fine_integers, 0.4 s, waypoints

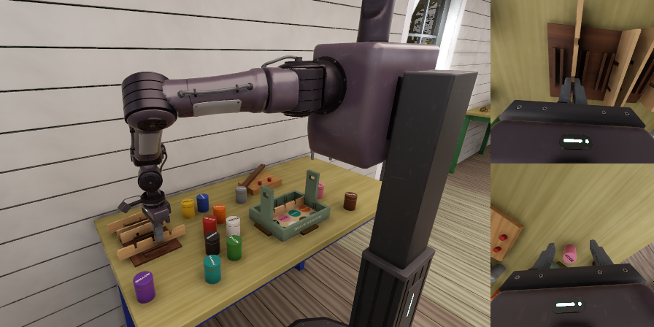R 377 -286 153, 0 0 -100, -67 -75 0, 68. L 409 459 36, 0 0 -100, 100 3 0, 6. Base. Camera -340 669 575, 75 -55 -37, -60 -80 0
37706,-28632,15330,-29354,11190,24,6829,40889,45860,3563,-21831,-22570,79,550,0,0,0

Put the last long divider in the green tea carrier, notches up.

37681,-28665,15300,-29384,11128,98,6829,40592,45459,6563,-21939,-22564,4,0,-43,24,0
